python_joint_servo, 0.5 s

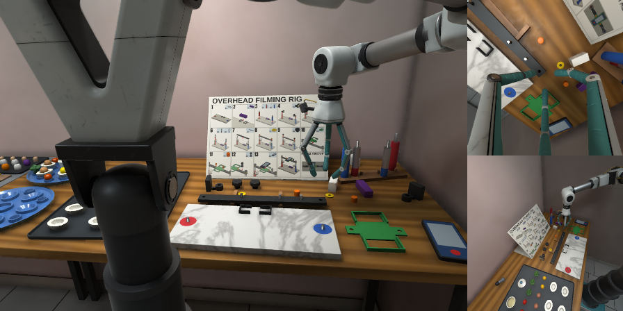R joints 62 72 -81 103 -103 75 -76, 426 -351 902, -1 0 -100, 31 -95 -1, 46, tips 0 -30 200, 26 15 199, -26 15 199. Torso joints 472. Base. Camera -368 -224 1253, 92 15 -35, 14 -99 -5
arm.servo_j([1.085, 1.256, -1.416, 1.799, -1.790, 1.308, -1.322])
arm.gripper.move(0.046)
arm.move_thumb(0.000, -0.030, 0.200)
arm.move_index(0.026, 0.015, 0.199)
arm.move_middle(-0.026, 0.015, 0.199)
torso.move(0.472)
base.move(0.000, 0.000, 0.000)

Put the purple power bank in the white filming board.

arm.servo_j([1.052, 1.254, -1.429, 1.421, -1.686, 1.196, -1.096])
arm.gripper.move(0.047)
